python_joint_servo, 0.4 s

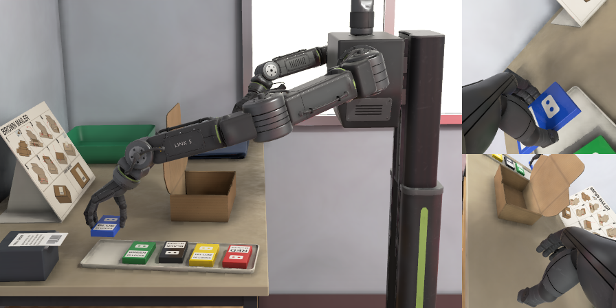R joints 96 102 -110 129 96 -41 -25, 367 -322 962, 4 4 -100, 71 70 5, 62, tips 13 2 104, 17 76 106, 3 77 105, -11 77 102, -23 78 90. L joints 74 42 -91 52 83 -37 7, 687 350 881, 0 0 -100, -99 10 0, 50, tips 13 -8 105, 18 -71 105, 3 -71 105, -10 -71 102, -23 -68 92. Torso joints 747. Base. Camera 330 1821 1425, 4 -97 -25, -100 -4 -2
right.servo_j([1.669, 1.780, -1.928, 2.253, 1.669, -0.724, -0.436])
right.gripper.move(0.062)
right.move_thumb(0.013, 0.002, 0.104)
right.move_index(0.017, 0.076, 0.106)
right.move_middle(0.003, 0.077, 0.105)
right.move_ring(-0.011, 0.077, 0.102)
right.move_little(-0.023, 0.078, 0.090)
left.servo_j([1.297, 0.732, -1.584, 0.904, 1.447, -0.643, 0.125])
left.gripper.move(0.050)
left.move_thumb(0.013, -0.008, 0.105)
left.move_index(0.018, -0.071, 0.105)
left.move_middle(0.003, -0.071, 0.105)
left.move_ring(-0.010, -0.071, 0.102)
left.move_little(-0.023, -0.068, 0.092)
torso.move(0.747)
base.move(0.000, 0.000, 0.000)

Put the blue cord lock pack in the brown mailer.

right.move_thumb(0.012, 0.002, 0.104)
left.servo_j([1.327, 0.835, -1.524, 1.151, 1.562, -0.741, -0.138])
left.gripper.move(0.035)
left.move_thumb(0.014, -0.023, 0.103)
left.move_index(0.018, -0.063, 0.105)
left.move_middle(0.003, -0.065, 0.105)
left.move_ring(-0.010, -0.068, 0.102)
